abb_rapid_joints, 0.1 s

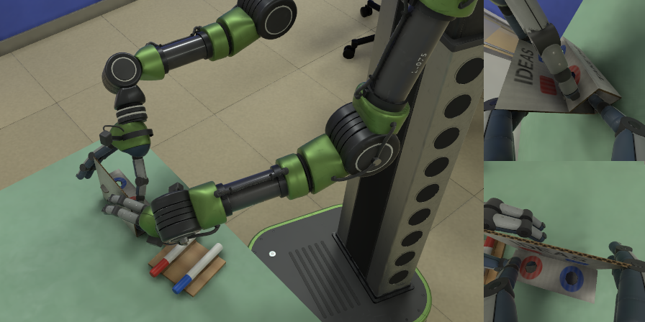R joints -8 8 82 51 -81 44, 584 -29 74, 53 32 -78, 56 -83 4, 126, tips 0 -76 145, 12 74 146, -12 74 147. L joints -4 8 74 30 -81 -44, 573 35 53, 47 -76 -45, -55 14 -82, 72, tips 0 46 145, 12 -44 147, -12 -44 146. Torso joints 716. Base. Camera 645 835 1047, -25 -63 -73, -93 37 0
T_ROB_R: MoveAbsJ [-8.2,7.6,82.0,50.8,-80.8,44.1], vmax, fine, tool0;
T_ROB_R: g_MoveTo 126.1;
T_ROB_R: Set_thumb [0.0,-75.6,144.9];
T_ROB_R: Set_index [11.5,74.1,146.3];
T_ROB_R: Set_middle [-11.5,73.6,146.7];
T_ROB_L: MoveAbsJ [-3.6,8.5,74.2,29.5,-81.4,-43.6], vmax, fine, tool0;
T_ROB_L: g_MoveTo 72.5;
T_ROB_L: Set_thumb [0.0,45.8,145.3];
T_ROB_L: Set_index [11.5,-43.5,146.9];
T_ROB_L: Set_middle [-11.5,-44.0,146.3];
Set_torso [716.0];
Set_base [0.0,0.0,0.0];

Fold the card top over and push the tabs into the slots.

T_ROB_R: MoveAbsJ [-8.9,8.6,80.2,49.3,-79.8,43.8], vmax, fine, tool0;
T_ROB_R: g_MoveTo 117.5;
T_ROB_R: Set_thumb [0.0,-70.9,146.9];
T_ROB_R: Set_index [11.5,72.2,147.4];
T_ROB_L: MoveAbsJ [-4.7,7.9,74.4,27.5,-80.4,-42.5], vmax, fine, tool0;
T_ROB_L: g_MoveTo 96.2;
T_ROB_L: Set_thumb [0.0,70.4,141.5];
T_ROB_L: Set_index [11.5,-42.3,147.0];
T_ROB_L: Set_middle [-11.5,-44.2,146.0];
Set_torso [715.1];
Set_base [0.1,0.1,0.0];
